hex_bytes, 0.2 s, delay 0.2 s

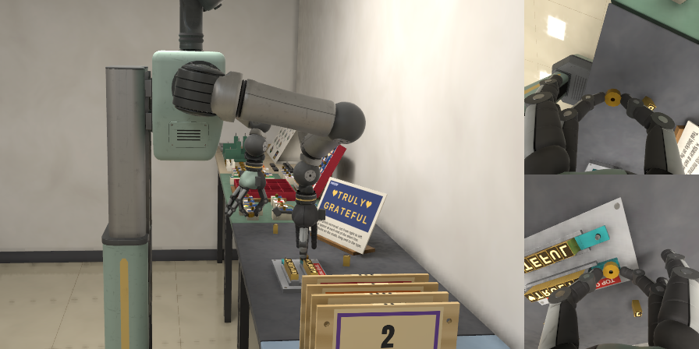R 135 562 1748, 1 100 1, 16 -1 99, 24, tips 0 -22 145, 23 78 145, 0 20 146, -23 78 145. L -28 538 2111, -6 100 -2, 92 6 38, 19, tips 0 21 144, 23 -77 145, 0 -15 147, -23 -87 141. Base. Camera 611, 0 19 98, 100 -2 0

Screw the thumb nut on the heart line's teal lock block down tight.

7FE7F779E800800800C398007E980E8008B279B8008038118008DE78B800800800800800800F89800800800800800800800800800800800800800800800
